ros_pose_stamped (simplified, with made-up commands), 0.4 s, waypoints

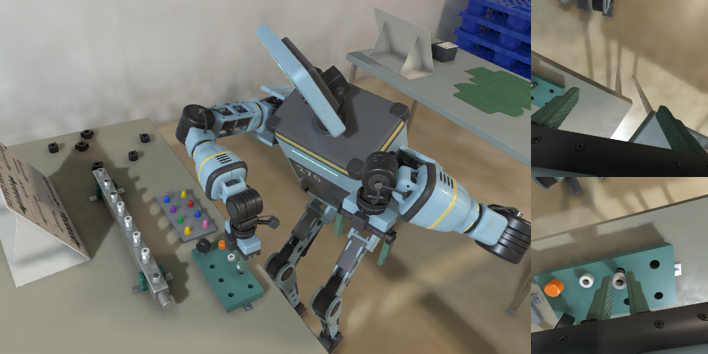R 493 24 63, -1 0 -100, 27 96 0, 20. L 382 291 257, 0 1 -100, 0 100 1, 110. Base. Camera 1110 589 994, -62 -51 -60, -68 73 8
right_pose: {position: {x: 0.4930, y: 0.0239, z: 0.0632}, orientation: {x: -0.135, y: -0.991, z: -0.001, w: 0.003}}
right_gripper: {position: 0.0200}
left_pose: {position: {x: 0.3818, y: 0.2906, z: 0.2566}, orientation: {x: 0.000, y: -1.000, z: -0.003, w: 0.001}}
left_gripper: {position: 0.1100}
base: {forward: 0.0000, left: 0.0000, turn_left: 0.000}

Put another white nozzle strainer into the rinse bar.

right_pose: {position: {x: 0.5086, y: -0.0450, z: 0.1244}, orientation: {x: -0.135, y: -0.991, z: -0.001, w: 0.004}}
right_gripper: {position: 0.0161}
left_pose: {position: {x: 0.3817, y: 0.2905, z: 0.2567}, orientation: {x: 0.000, y: -1.000, z: -0.003, w: 0.001}}
